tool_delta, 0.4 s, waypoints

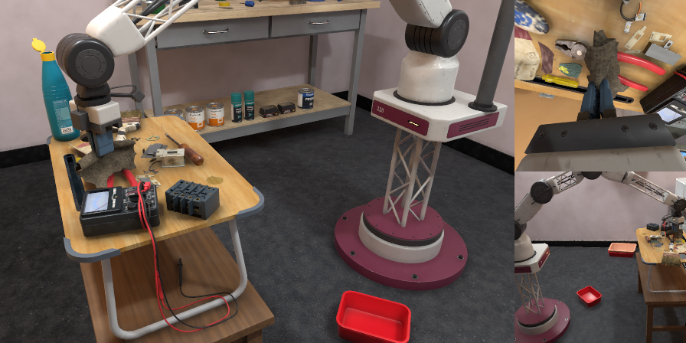R -336 368 798, 0 100 0, 83 0 -56, 5. Camera 1155, 0 47 88, 100 0 0

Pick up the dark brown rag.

R517527441500500508495
